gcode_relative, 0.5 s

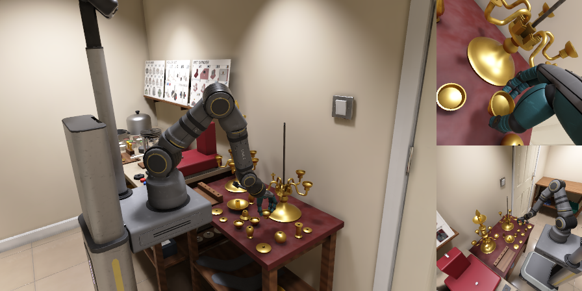R 429 -85 88, 0 0 -100, 100 1 0, 37, tips 13 13 105, 20 63 105, 6 63 105. Base. Camera -271 -860 704, 51 80 -31, 83 -55 -6

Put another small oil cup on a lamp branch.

G91 G1 X56.5 Y65.3 Z84.6 A-1.2 B0.3 C-0.1 S21.5
M100 (thumb) 0.0 3.0 -1.0
M100 (index) 0.6 -2.4 -0.2
M100 (middle) 0.0 -1.5 -0.5
